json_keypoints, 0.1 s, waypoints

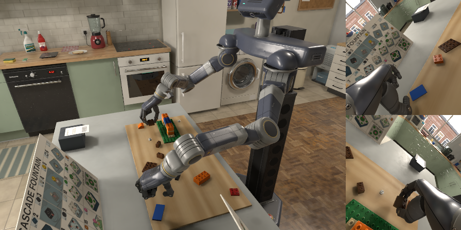R 570 -101 81, 1 1 -100, 100 0 1, 26, tips 15 26 124, 24 66 125, 7 67 125, -10 42 56, -22 41 51. L 669 413 98, -1 1 -100, -89 46 1, 32, tips 15 -14 108, 16 -79 109, 6 -44 74, -10 -40 66, -21 -39 59. Base. Camera 767 972 699, -25 -84 -47, -95 30 -3
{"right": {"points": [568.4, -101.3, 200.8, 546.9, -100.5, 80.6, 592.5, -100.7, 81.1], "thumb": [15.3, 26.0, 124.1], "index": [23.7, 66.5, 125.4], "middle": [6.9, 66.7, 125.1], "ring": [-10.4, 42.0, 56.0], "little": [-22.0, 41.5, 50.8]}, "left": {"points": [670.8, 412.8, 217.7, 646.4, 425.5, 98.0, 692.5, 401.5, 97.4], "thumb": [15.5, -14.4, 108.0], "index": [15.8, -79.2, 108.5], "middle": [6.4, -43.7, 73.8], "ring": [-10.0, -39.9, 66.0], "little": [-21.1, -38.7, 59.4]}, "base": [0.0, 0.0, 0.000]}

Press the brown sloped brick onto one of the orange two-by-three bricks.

{"right": {"points": [479.8, -168.3, 219.8, 464.9, -167.4, 99.7, 495.6, -169.2, 99.8], "thumb": [18.3, 55.3, 113.0], "index": [21.4, 49.8, 120.2], "middle": [5.9, 51.8, 119.1], "ring": [-10.3, 43.5, 55.3], "little": [-21.8, 42.1, 51.0]}, "left": {"points": [671.5, 413.2, 216.9, 646.9, 425.4, 97.3, 693.3, 402.1, 96.6], "thumb": [15.5, -15.1, 107.4], "index": [15.7, -79.3, 108.6], "middle": [6.4, -43.7, 73.9], "ring": [-10.1, -40.0, 66.2], "little": [-20.8, -38.8, 58.9]}, "base": [0.1, 0.0, 0.000]}
